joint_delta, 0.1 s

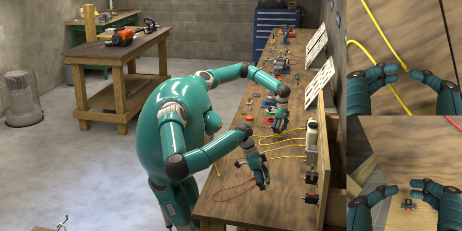R joints 37 78 -17 129 64 -91 -39, 438 -346 104, 41 -10 -90, 2 99 -10, 21, tips 0 -20 129, 12 18 130, -12 18 130. L joints 74 78 -68 104 90 -80 -75, 457 328 36, 0 0 -100, 47 88 0, 20, tips 0 19 129, 12 -19 131, -12 -18 130. Torso joints 471. Base. Camera 520 -1679 954, -30 88 -38, 95 31 -3

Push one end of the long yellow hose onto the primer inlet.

R500500500500500500500501t500500500i500500500m500500500 L496497500499496502557500t500500501i500500500m500500500
